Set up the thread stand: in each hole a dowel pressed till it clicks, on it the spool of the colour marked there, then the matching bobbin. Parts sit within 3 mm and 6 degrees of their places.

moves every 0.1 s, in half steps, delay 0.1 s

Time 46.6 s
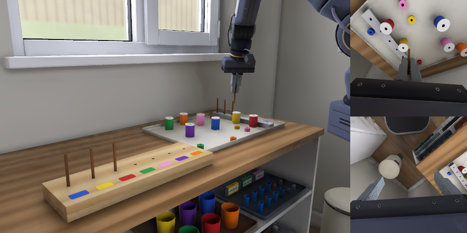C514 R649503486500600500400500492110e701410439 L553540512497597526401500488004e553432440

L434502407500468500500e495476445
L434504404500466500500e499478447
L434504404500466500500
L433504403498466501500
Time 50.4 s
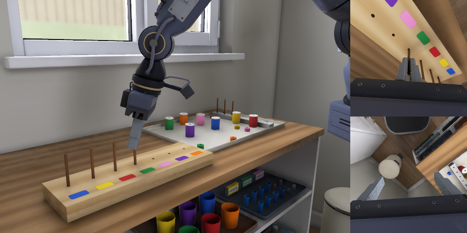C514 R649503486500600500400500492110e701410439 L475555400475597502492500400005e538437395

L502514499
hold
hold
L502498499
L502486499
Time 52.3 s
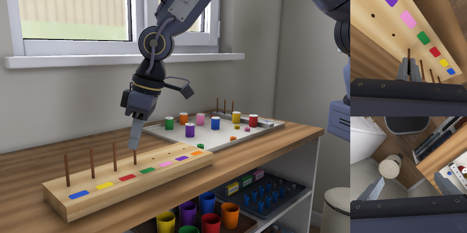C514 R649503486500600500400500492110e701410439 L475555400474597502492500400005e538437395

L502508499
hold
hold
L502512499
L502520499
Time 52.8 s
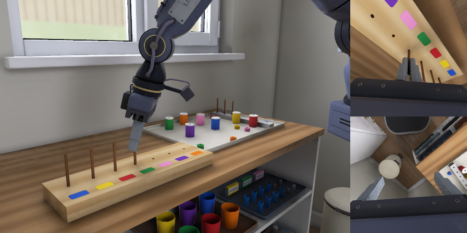C514 R649503486500600500400500492110e701410439 L475556400474597502492500400004e537437395

L502532499
L502540499
L502540499
L502532499
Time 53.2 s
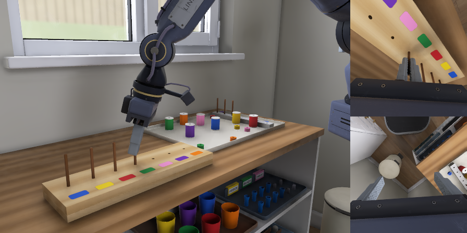C514 R650503486500600500400500492110e701410439 L474559400474596502492500400005e536439395

L503514498
L503498498
L503494498
hold
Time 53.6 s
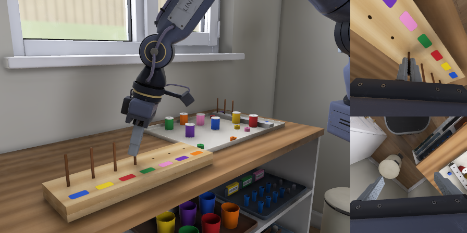C514 R649503486500600500400500492110e701410439 L474559400474597502492500400004e536439395

hold
hold
L503494498500498500517
hold
hold
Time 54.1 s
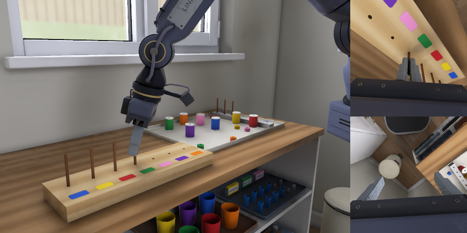C514 R649503486500600500400500492110e701410439 L474559400474597502493500400005e536439395

hold
hold
hold
hold
hold
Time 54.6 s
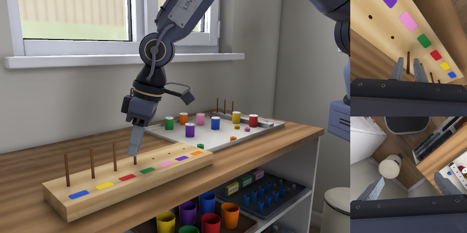C514 R649503486500600500400500492110e701410439 L475558400474597502493500400021e537438395

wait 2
L502476499
L501450502
L502422506500502500500
L507414517500504500500
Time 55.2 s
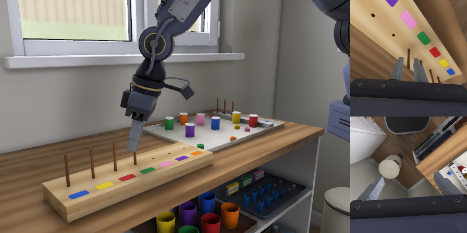C514 R649503486500600500400500492110e701410439 L475551400474597502493500400021e541433396

L516422547500510500500
L525444580500518500500
L530468601500522500500
L535488605500522500500e512490523
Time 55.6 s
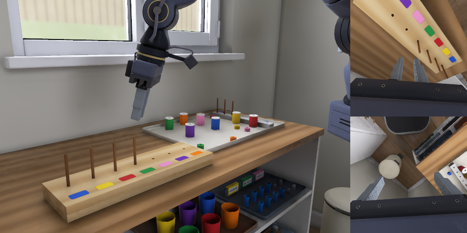C514 R649503486500600500400500492110e701410439 L477538410474597504486500401021e548426399

L538500605500522500500
L540502604500522500500
L544502604500522500500
L547504604500524500500
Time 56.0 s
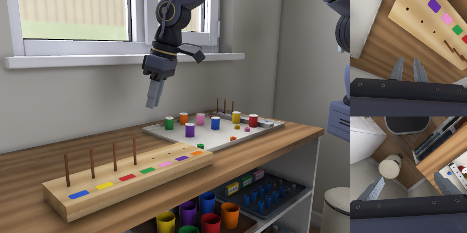C514 R649503486500600500400500492110e701410439 L484537432475597507470500405021e549425405

L548504601500524500500
L550504602502524499500
L554504599502524499500
L556504595500522500500
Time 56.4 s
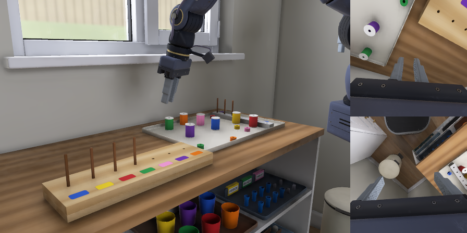C514 R649503486500600500400500492110e701410439 L494538454477597511454500411021e549425412

L558504596501522502500
L560502595501524502500e496512535
L562504594502524499500
L562504591502522499500
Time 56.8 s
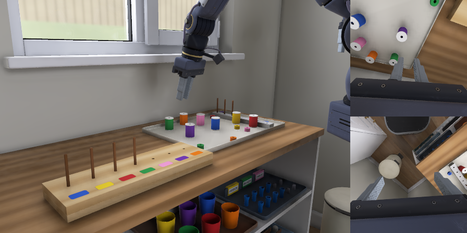C514 R649503486500600500400500492110e701410439 L506540475479597515439499420021e549427420

L569504593500524500500
L570502588500524500500
L571502587500522500500
L573502585501524502500
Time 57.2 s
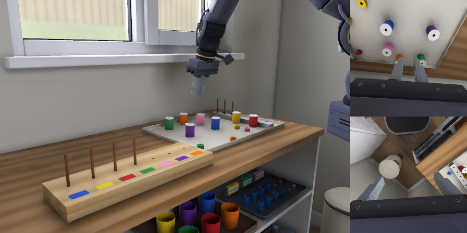C514 R649503487500600500400500492110e701410439 L519541495482597518427500432021e549431430

L575504584503524500500
L578504582502524499500
L580504581500522500500
L583504578500522500500
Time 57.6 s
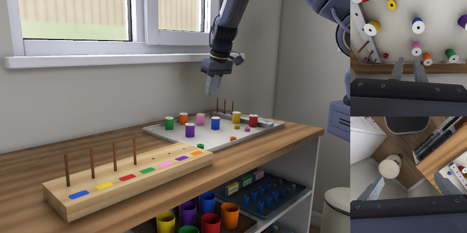C514 R649503486500600500400500492110e701410439 L534542513486597522416500445021e551435441

L580506571500522500500e514528551
L575508560500520500500e512528545
L562512546500516500500
L550516536503512500500
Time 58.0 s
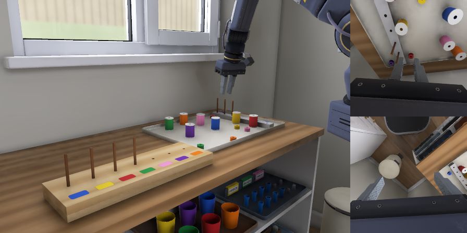C514 R649503486500600500400500492110e701410439 L550544528489597523409500459021e555440452

L529516524
L513514515500504500500
L504508509
hold
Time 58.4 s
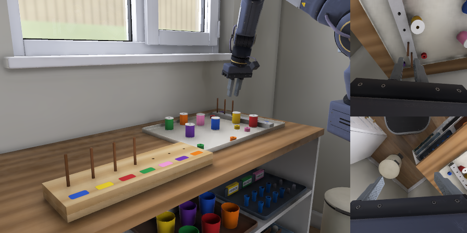C514 R649503486500600500400500492110e701410439 L557547534490597524407500464021e557444457

L502500499
hold
hold
L502524499
L503552498
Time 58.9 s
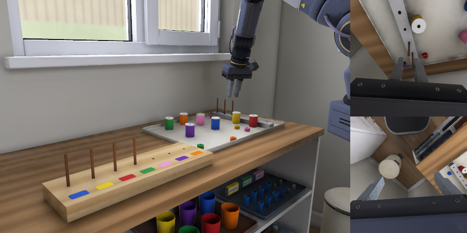C514 R649503486500600500400500492110e701410439 L557548535491597524406500465021e557445458

L503564498
L502554499503500500478
L502534499
L500514497500500500500
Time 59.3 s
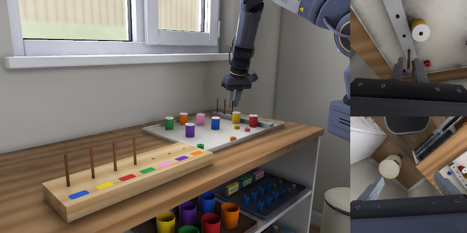C514 R649503487500600500400500492110e701410439 L558561535491597524406500465021e557451463

hold
hold
hold
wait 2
L502476499
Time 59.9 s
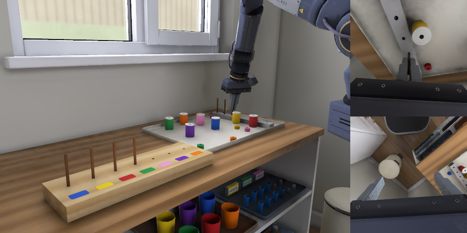C514 R649503486500600500400500492110e701410439 L557562535491597524406500465004e557452463

L500448497
L499420491500498500500
L490410480500494500500
L475424451500488500500e489448444
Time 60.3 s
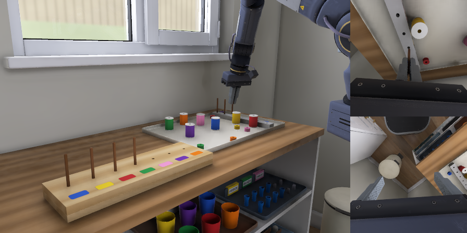C514 R649503486500600500400500492110e701410439 L557550534491597524407500464004e557443457

L455444424500480500500
L444470405500476500500
L441488400500474500500
L442502399500474500500
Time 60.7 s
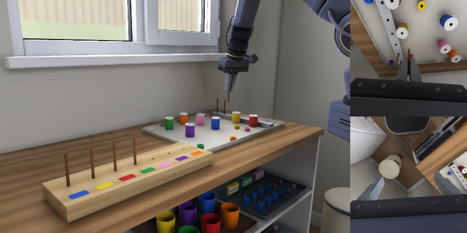C514 R649503486500600500400500492110e701410439 L549540521488596523412500453004e555434446

L441504397500474500500
L441504397500474500500
L441504400498474501500
L441504397498474501500
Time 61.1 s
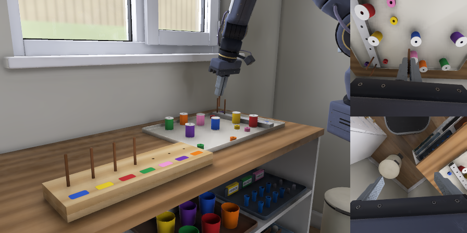C514 R649503486500600500400500492110e701410439 L537541500484596521422501437004e555428434

L441504397500474500500
L442504399500474500500
L442504399499474498500
L441504397500474500500
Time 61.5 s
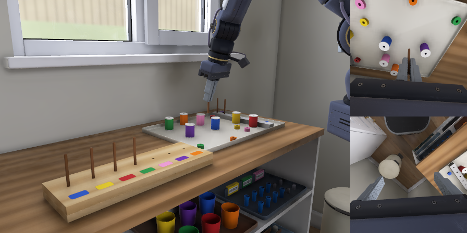C514 R649503486500600500400500492110e701410439 L524542478480596517436500423004e555424424

L442504399500474500500
L444504397498472501500e491498460
L444504400498474501500e489500461
L440504395498474501500
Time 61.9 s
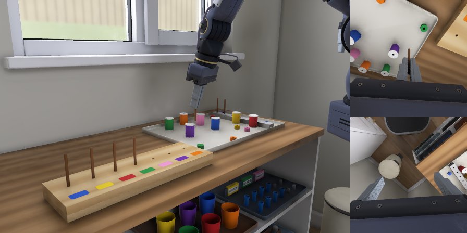C514 R649503486500600500400500492110e701410439 L512544457478597513452500412004e554422415

L442504399500474500500
L443504396500472500500
L444504397500474500500
L445504399500474500500
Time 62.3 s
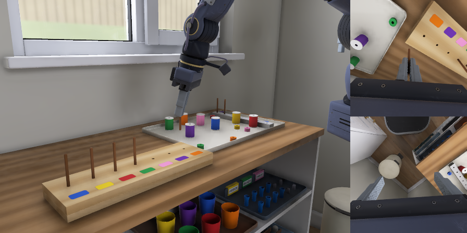C514 R649503486500600500400500492110e701410439 L499545436476597508469500405004e551423408

L449508404500476500500
L458512417501480502500
L466514431500482503500
L475516451498488501500
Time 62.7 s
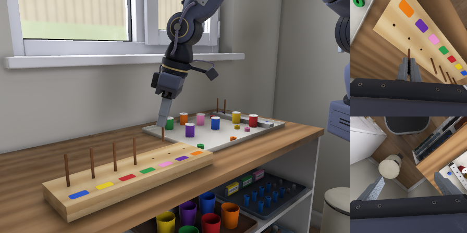C514 R649503486500600500400500492110e701410439 L489547416475597504486500401004e547426401

L483514473500492500500
L491512487
L495506493
L500502497
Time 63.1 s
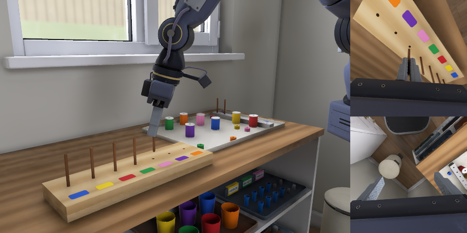C514 R649503486500600500400500492110e701410439 L484550409474597502493500400004e544430399

hold
hold
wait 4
L502508499
L502518499
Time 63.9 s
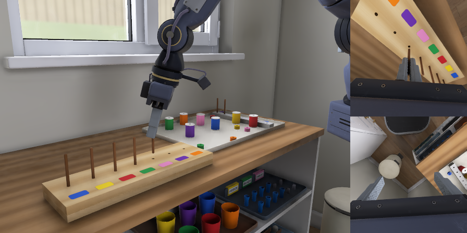C514 R649503486500600500400500492110e701410439 L484551409474597502493500400004e544430399

L502520499
L502516499
L503514500
L502512499
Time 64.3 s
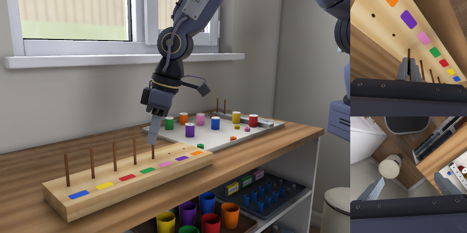C514 R649503486500600500400500492110e701410439 L484555409474597502493500400004e541432399

L502508499
hold
hold
L502512499
L502520499
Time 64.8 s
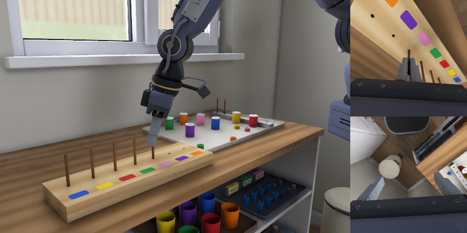C514 R649503486500600500400500492110e701410439 L484556409474597502493500400004e540433400

L502532499
L502538499
L502540499
L502534499
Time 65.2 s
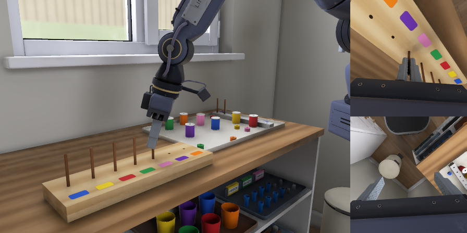C514 R650503486500600500400500492110e701410439 L484558409474596502493500400004e539435400

L502512499
L502498499
L504494499
hold
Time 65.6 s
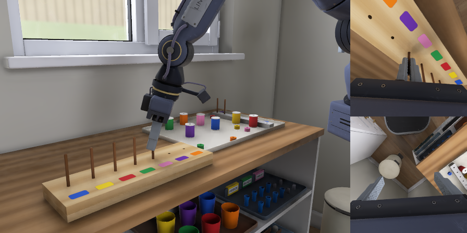C514 R649503486500600500400500492110e701410439 L484559409474597502493500400004e539435400

hold
hold
L503494498500500500518
hold
hold
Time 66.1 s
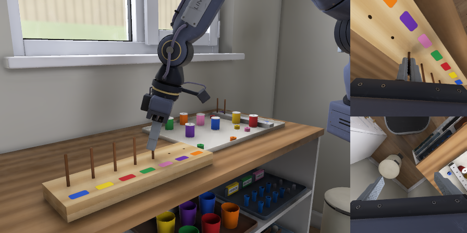C514 R649503486500600500400500492110e701410439 L484559409474597502493500400004e539435400

hold
L502498499
hold
hold
hold
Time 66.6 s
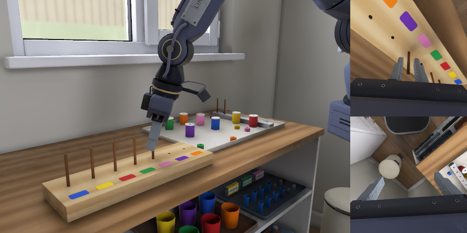C514 R649503486500600500400500492110e701410439 L484558409474597502493500400022e539434400

L502476499
L503450500
L503422508500502500500
L507412520500504500500e550454494
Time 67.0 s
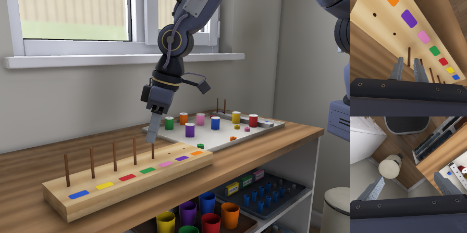C514 R649503486500600500400500492110e701410439 L484551409474597502493500400022e542431400

L512424551500512500500
L516446582500518500500
L521472603500522500500
L526488609500524500500
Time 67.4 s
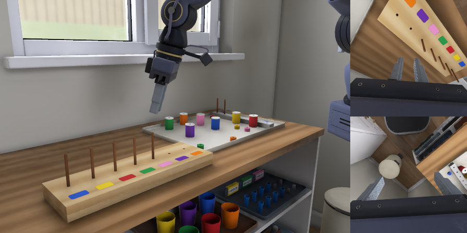C514 R649503486500600500400500492110e701410439 L487537422474597504483500401022e551423401

L531500608500524500500
L534504610500524500500
L536504609500526500500
L539504610502526499500
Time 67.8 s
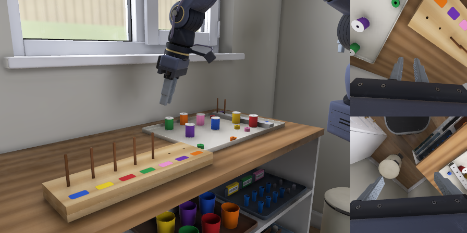C514 R649503486500600500400500492110e701410439 L493538449476597509464499407022e550424410

L541504606502524499500e486516532
L544504606500526500500e487518534
L547504604501526502500
L551504603501526502500
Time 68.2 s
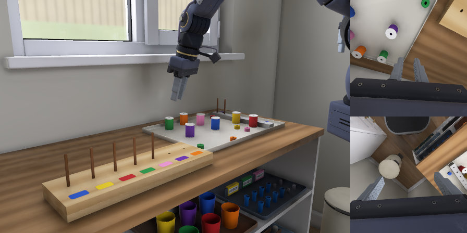C514 R649503486500600500400500492110e701410439 L502539471478597513447500415022e548428418

L552502601500524500500
L555504601502524499500
L556504600502526499500
L560504598501526502500
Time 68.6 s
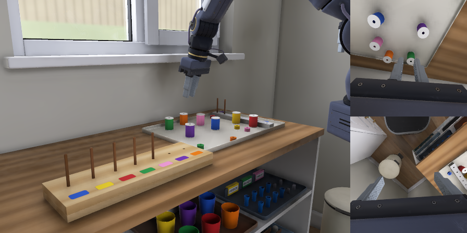C514 R649503486500600500400500492110e701410439 L513540493481597517433500426022e547432428

L563504595501526502500
L566504593500524500500e498530553
L568504592500524500500
L568504589500524500500
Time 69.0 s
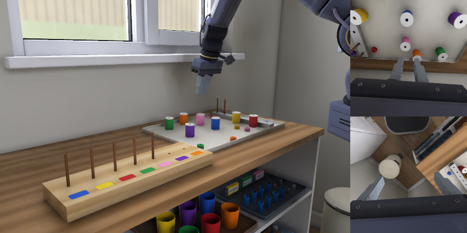C514 R649503486500600500400500492110e701410439 L524541511484597520422500438022e547436437

L574504590502526499500
L577504588502526499500
L574506580501524502500
L569508566501520502500
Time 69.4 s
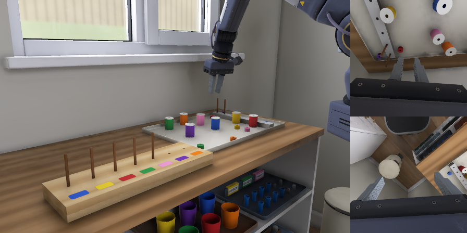C514 R649503486500600500400500492110e701410439 L539543530488597522412500453022e550443449

L559512551500516500500
L545516539502512499500
L527516527502508499500
L513512518
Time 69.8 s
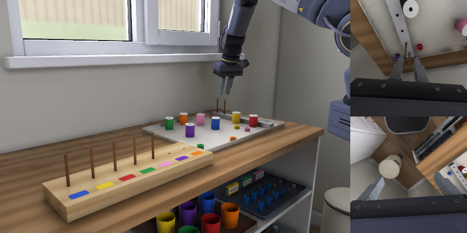C514 R649503486500600500400500492110e701410439 L550546541491597524407500463022e554449458

L504508509501502502500
hold
hold
hold
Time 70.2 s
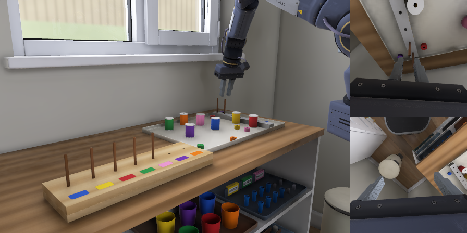C514 R649503486500600500400500492110e701410439 L551548543491597524407500465022e554451461

hold
hold
L499498498
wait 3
L503524498
